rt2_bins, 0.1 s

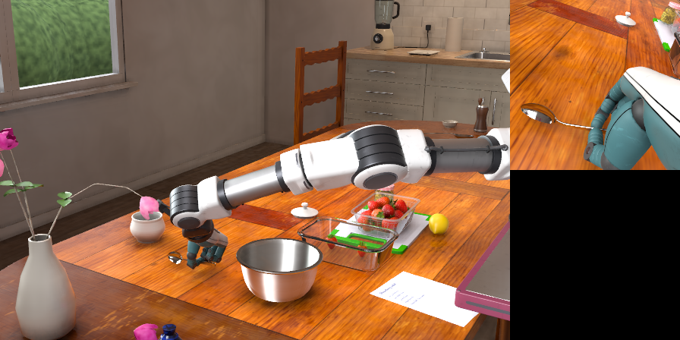R 946 259 16, 31 -2 -95, -7 -100 0, 0, tips 17 37 106, 19 50 107, 7 44 65, -10 41 57. Camera 103 1327 643, 52 -81 -28, -84 -54 0

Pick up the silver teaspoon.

0 128 124 136 128 128 128 254 128 128 128 128 128 128 128 129 128 128 128 128
